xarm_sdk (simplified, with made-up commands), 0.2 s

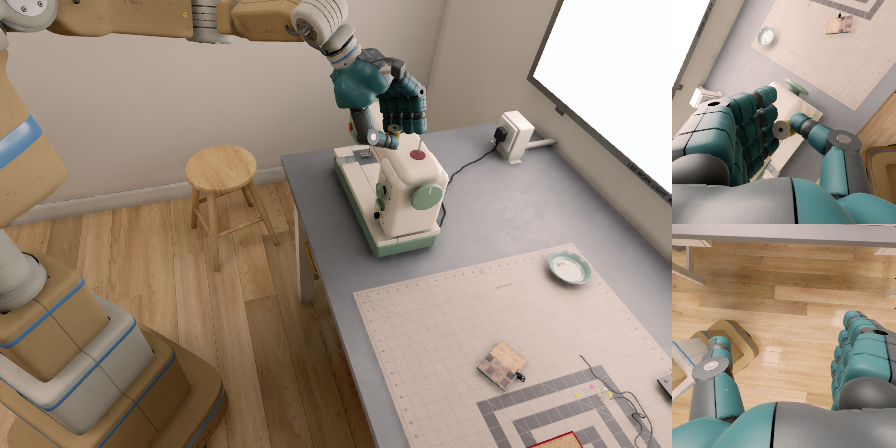R 655 -254 1053, 19 34 -92, 76 -65 -8, 156, tips 0 -96 181, 43 93 184, 14 93 184, -14 93 184, -43 93 184. L 577 562 1123, 54 23 -81, -13 -92 -36, 17, tips 0 23 179, 43 -20 183, 14 -20 183, -14 -20 183, -43 -20 183. Camera 793 -141 1631, -29 61 -74, 88 47 4
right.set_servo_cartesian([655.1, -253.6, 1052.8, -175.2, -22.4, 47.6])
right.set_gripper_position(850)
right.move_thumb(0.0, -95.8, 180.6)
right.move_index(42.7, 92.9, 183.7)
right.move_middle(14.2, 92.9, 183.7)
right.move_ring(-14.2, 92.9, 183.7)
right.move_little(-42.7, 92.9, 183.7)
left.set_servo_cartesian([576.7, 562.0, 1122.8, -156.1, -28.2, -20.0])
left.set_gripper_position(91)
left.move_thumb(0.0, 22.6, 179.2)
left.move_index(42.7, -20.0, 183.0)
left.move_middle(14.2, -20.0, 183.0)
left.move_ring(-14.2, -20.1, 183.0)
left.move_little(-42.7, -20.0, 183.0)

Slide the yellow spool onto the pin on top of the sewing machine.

right.set_servo_cartesian([655.2, -253.6, 1052.9, -175.2, -22.5, 47.6])
left.set_servo_cartesian([566.2, 605.3, 1129.4, -156.0, -28.8, -15.6])
left.set_gripper_position(13)
left.move_thumb(0.0, 11.8, 175.2)
left.move_index(42.7, -15.4, 181.3)
left.move_middle(14.2, -15.4, 181.3)
left.move_ring(-14.2, -15.4, 181.3)
left.move_little(-42.7, -15.4, 181.3)
